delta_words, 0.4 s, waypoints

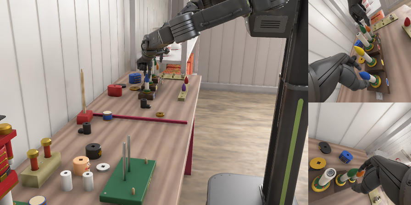R 25 351 1651, 0 100 1, -56 -1 83, 22, tips 11 16 104, 13 65 105, 6 36 58, -8 33 51, -18 33 47. L -31 387 1457, 0 100 0, 37 0 -93, 21, tips 15 -16 105, 13 -62 105, 5 -36 57, -8 -33 51, -18 -33 46. Base. Camera 507, 0 34 94, 100 -1 0

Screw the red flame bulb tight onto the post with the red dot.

R right 97 down 43 away 10 ccw 15 open 1t502499500i499499499m499501504r499500504l500500503 L up 39 away 1 open 1t497501500i500499500m500500505r500500504l500501504 B500500500
